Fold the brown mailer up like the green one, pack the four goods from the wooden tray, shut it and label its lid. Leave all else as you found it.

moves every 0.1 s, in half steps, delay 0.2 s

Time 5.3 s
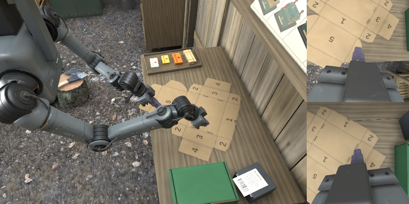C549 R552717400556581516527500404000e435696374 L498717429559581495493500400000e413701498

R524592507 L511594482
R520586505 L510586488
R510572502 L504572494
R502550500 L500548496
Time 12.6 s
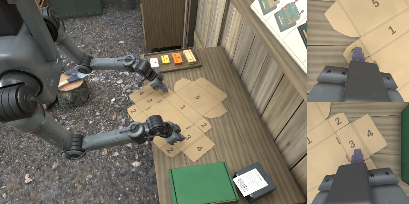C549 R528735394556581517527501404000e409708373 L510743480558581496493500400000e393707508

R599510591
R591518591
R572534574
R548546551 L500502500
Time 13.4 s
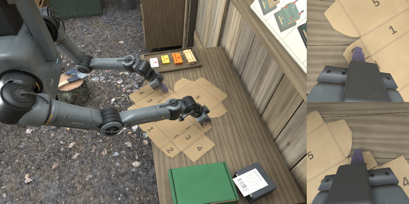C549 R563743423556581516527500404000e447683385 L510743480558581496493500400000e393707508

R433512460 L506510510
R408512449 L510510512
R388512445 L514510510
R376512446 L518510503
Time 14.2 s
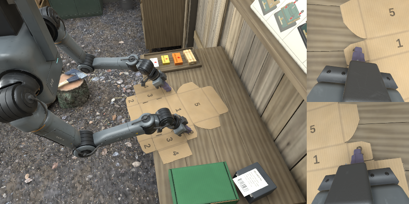C549 R532744408558580517527501404000e414707373 L515744482558581496492500400000e397706507

R462512491
hold
hold
hold
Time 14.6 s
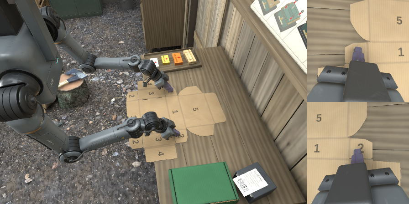C549 R520744405558580517527500404000e401710370 L518744481558581496493500400000e399705507

R464494505500496502500 L498480498
R438478514500494500500 L498452498498502500540
R425478520500492498500 L498446502486514496540
R425492524500490498500 L500458510472528495540
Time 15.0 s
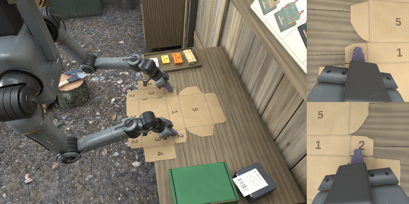C549 R515743405557580518529501404000e399710370 L518741481558581496492500400000e399706506

R427500524502490498500 L494468512468534497540e542492429
R439500520502492498500 L490476510470530501540e565478468
R451500518502494498500 L490476508472526505540e567468528
R458500515502494498500 L492474506474526509533e551460604
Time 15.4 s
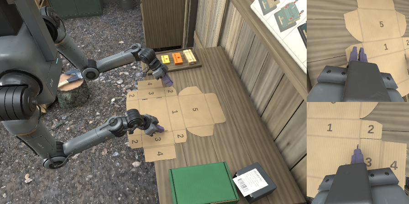C549 R499741410557579522535501406000e386711365 L517732483557576469473482405016e404706493

R458500515500494498500 L490476510476526511500e533450649
R458500515500494498500 L484482514476526513500e526440641
R464504511500494498500 L482484513479524517500e530432615
R474506507 L486486510481520519500e535426593
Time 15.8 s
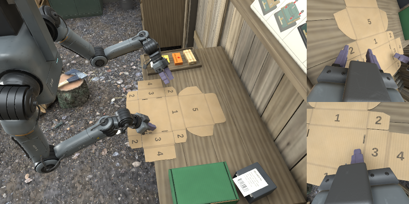C549 R489740414558578525540500408000e378711361 L515727484544571445457463417056e414698510

R480508507502498498500 L488486510483520521500e540420575
R480508507502498498500 L488486512485520520500e546414559
R478510507500498500500 L486486512485520520500e549410542
R480508505500496500500 L486486512483520519500e555408526
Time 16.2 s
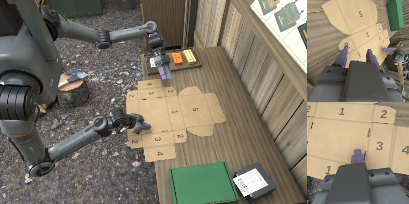C549 R483742415558577527542500409000e373710357 L512723486525567430452446432056e422683530

R486508504 L490486510485518516500e556414508
R492506502502500498500 L496488506488514512500e552428490
R498506500502500496500 L500488506492510508500e545442481
L496494496492512508500e545448465
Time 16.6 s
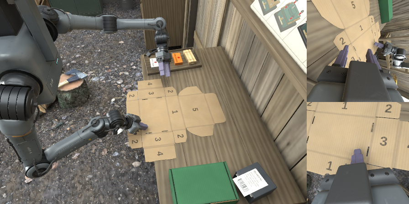C549 R480743417558576528544501410000e370709355 L509720488506560420451432445056e433664537

R500504500500500498500 L496496496492512508500e554450450
R500506500502500496500 L506488506494508504500
R500508500 L510488510496506504500
R500508500502500498500 L506488508496510504500e531470453
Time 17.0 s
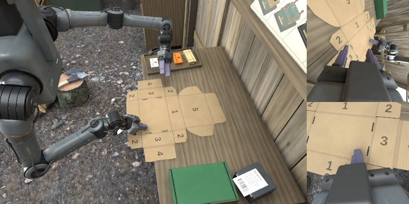C549 R480744417560574529544500410000e369709355 L510718488497555416451426454056e444652529

R500508500 L504486508494512504500e521480465
R500508500500500498500 L504486510494510506500e509488482
R500508500502500496500 L498490508494510508500
R500510500504500490500 L494494504
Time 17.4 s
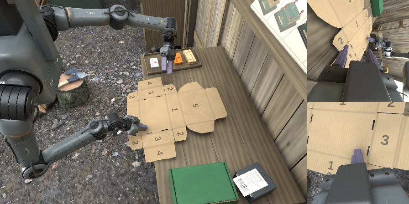C549 R480745417561573530544501410000e368708354 L512714490489552415450423460056e451645520

R502514500506500486500
R504516500508500486500
R504514500508500486500
hold
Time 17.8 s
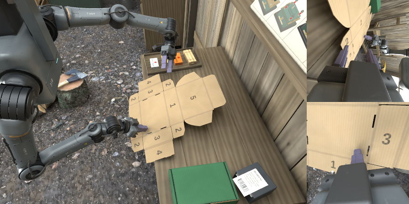C549 R480747417567566533544500410000e366708353 L511713491485549414451421463056e451644519

R502504500502500498500
R502502500
hold
L500502496
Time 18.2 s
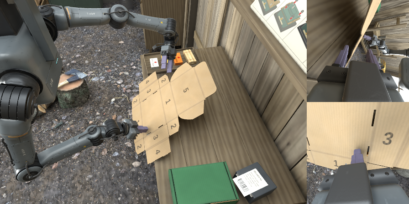C549 R480748417571562535544501410000e364707351 L511713491485549414451421463056e451644519

L491510476500500492500
L481518453502500486500e496520498
L478526443e498532490
L484528444500502498460e494532492
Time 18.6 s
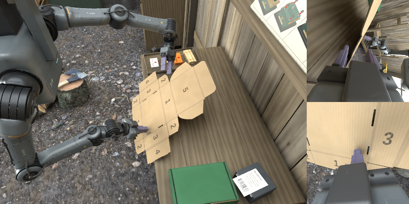C549 R480748417571562535544501410000e364707351 L510715487487550414448423463056e451644519

L493518466500502500460e496518498
L498506490500502500460
hold
L502498500500500500460
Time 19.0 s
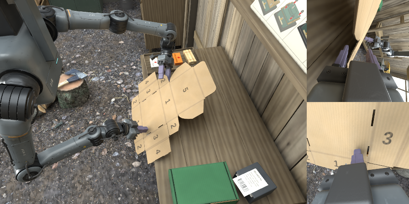C549 R480748416571562535544501410000e364707351 L507719478488551415446425463054e450650518

L502500500500498500468
hold
L500500500
hold
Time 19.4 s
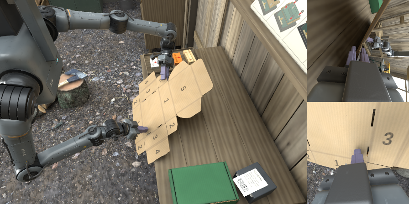C549 R480748416571562535544501410000e364707351 L507719478488551415446425463016e450650518

hold
R500498498
R490482492
R480464485 L502502500500502498500
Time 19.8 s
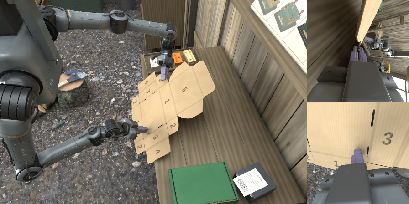C549 R480748416571562535544501410000e364707351 L507719478488551415446425463006e450650518

R473456481 L504514500502504486500e491510516
R477454479500496498540 L508526502503506474500e477520533
R491450478506478494540e523480409 L510530506503504474500e479520531
R507444478512460492540e566470364 L510528504503504480500e485514518
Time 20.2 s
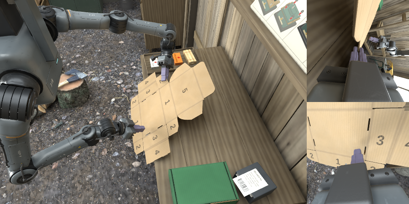C549 R476740413571562535544500410000e360705348 L507721478489552415440429464006e449651519

R519444469512448494540e596464365 L512528498503504484500e490510510
R529452467510444504540e628460384 L512530502504504486500e498506498
R539460463506444514540 L508536506504504490500e502506492
R551468456503448522529 L506540506504504494500
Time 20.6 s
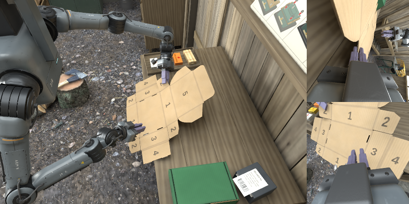C549 R477729408559555559569503428021e371700325 L509727478493554416430438465006e447654523

R557474456499452526500 L504540504504506498500
R559478458499456526500 L502538504506506498500
R557484464499464524500 L500524504508508490500
R553490472497470522500 L494512504507508482500
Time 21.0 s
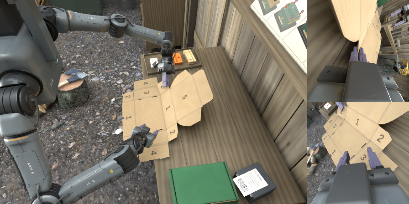C549 R488722399524561576589517458057e403690311 L509735479491555417428439468007e449655518

R547494479497474522500 L490506506509510478500
R545496481497476520500e607436529 L490504506511510478500e474498557
R542500487499482516500e593428521 L494504504509508484500e479498543
R540506489498488512500e577434524
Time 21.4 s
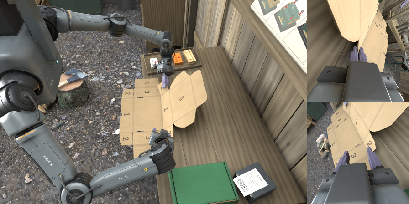C549 R501720392494563577592533480057e436676317 L508736479494559419419450470007e445656524

R536510493498490512500e571438534
R536510495498490512500e573432546
R536512497498490512500e574428566
R538518501498496508500e566442576
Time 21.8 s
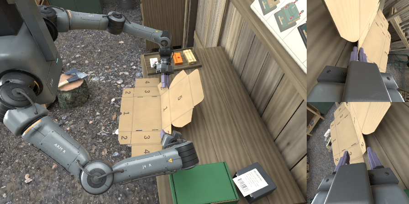C549 R508721391482563576590541487057e449665322 L508735479494559420417452471007e444656525

R540528513500502504500e553462590
R537534517502506502500e539480593
R524520511e520490557
hold
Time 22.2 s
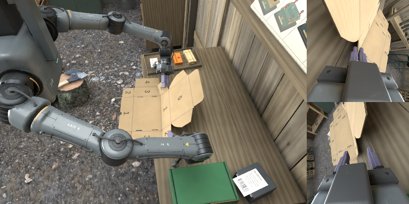C549 R517726393477561576588546490057e463653339 L508735479494559420417452471007e445656525

hold
hold
hold
hold
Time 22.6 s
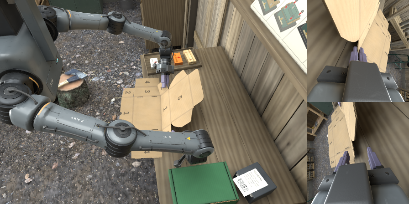C549 R519727393479561576588546488057e466652346 L508735479494559420417452471007e445656525

R498502500
hold
R498502500
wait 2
R492502500500502504500
R464508503499512526500e483518463
R438516510499522544500e466534433
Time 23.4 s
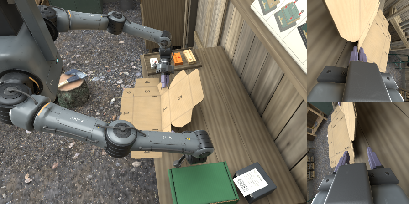C549 R519728393479561576588546488057e466652346 L508735479494559420417452471007e445656525

R445526526499516532500e466536445
R467534543e479526477
R480536555e490522498
R484534551500500500460e490520508
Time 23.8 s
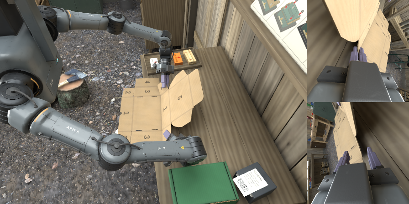C549 R509731396474556578574563479057e460658336 L508735479494560420417453471007e445656526

R489522530500500500460
R496508510500500500460
hold
hold
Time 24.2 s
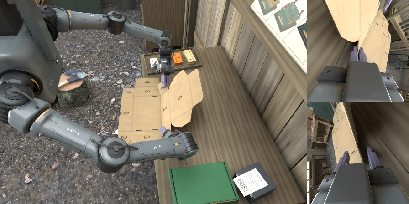C549 R506738406474556578574564479057e459662337 L508735479494560420417453471007e445656525

R498500500500500500460
R498500500500500500470
hold
hold
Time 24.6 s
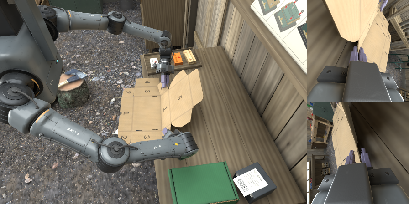C549 R506738406474556578574564479015e459662337 L508735479494560420417453471007e445656525

hold
R500502498500500496500 L498508502502502496500
R508500498505492474500 L494506500488510492500
R516496496508482452500 L492502498478516485500
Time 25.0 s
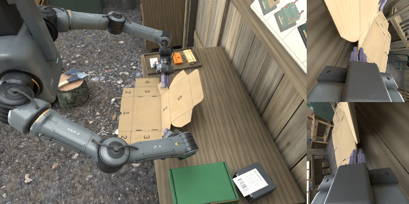C549 R506738406474556578575563480007e459662337 L508735479494560420417452471007e445656525

R522494493510478440500 L490500494481514467500e479514533
R520494493510476438500 L488500494490510450500e441522588
R516496498512474438500 L488500496498508440500e419528601
R516500494510474436500 L490502494502508436500e417528587
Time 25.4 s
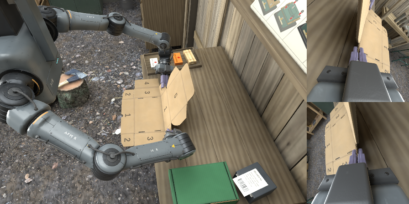C549 R509737405482560578594535495007e456661331 L506735479495550414407466486006e445657525

R508500494508478434500 L488504492504510436500
R494504494506482436500 L482508495506514438500
R484506495504482436500 L478510495508516438500
R482508495502482436500 L478514497510516440500
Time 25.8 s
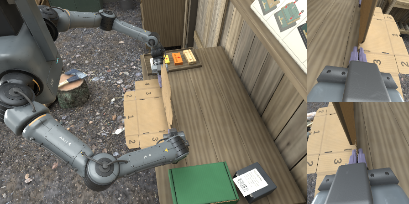C549 R511736405496560580598489514007e452661322 L504734478511551414401511495006e429661543

R482512495500484438500 L480516497512516440500
R484514497498484436500 L480516497514516440500
R482516497496484430500 L478520497520516435500
R482516497494484428500 L478520497522516431500
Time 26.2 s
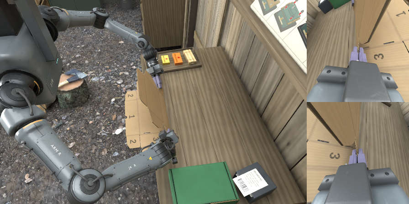C549 R508737404514558580580446525007e442662311 L500735477524550417417555509006e418662551

R486512498494488452500 L484514497515510454500
R494506498497494484500 L494506498506504488500
R506502500503502524500e518492511 L508498500493496528500
R512498500506510558500 L516492501482488559500
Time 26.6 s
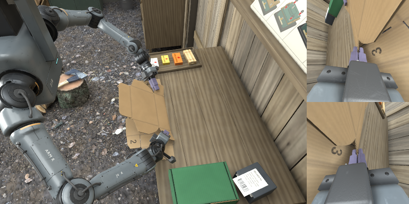C549 R505738404530552580551420533007e434664305 L496738477536548420445580523006e409663556

R516496500506512572500 L522490503478486569500
R516496500504514570500 L522490503482484569500
R514498500502516568500 L518494503486484566500
R514500500500516566500 L518498503488484566500
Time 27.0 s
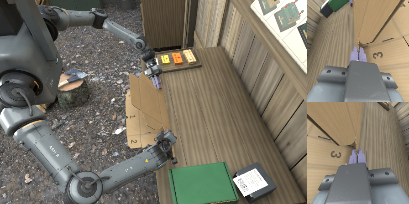C549 R509737404511558581584451524007e442662311 L500735477522550416413549507006e418663551

R516502501496518566500 L518502503490482566500
R514504502494520562500 L516506503492478564500
R500506500493534542500 L502510500495466544500
R486508500493552518500 L486512498503450520500e414534551
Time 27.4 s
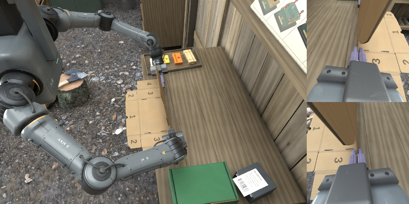C549 R512736404495559580599491513007e450662320 L505733477511550414401510493006e426662544

R474510501492560504500 L476512495506440508500e384536564
R474508503490562502500e424522436 L476512495506436506500e393530547
R478506505490562506500e441516458 L480510493506438506500
R480506507492562506500e453518473 L482510493504438506500
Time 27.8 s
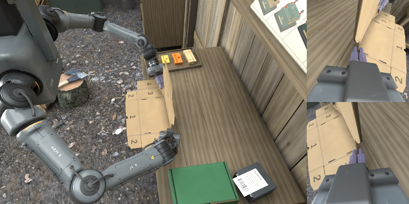C549 R511736404517562577597503476007e441667313 L504733477535553423410497457006e414667551

R480506509492562506500 L482510491504438506500
R482506511492562506500 L484510489504438506500
R484506512492560506500 L486510488504440508500
R486506514492560508500 L490508486504440508500
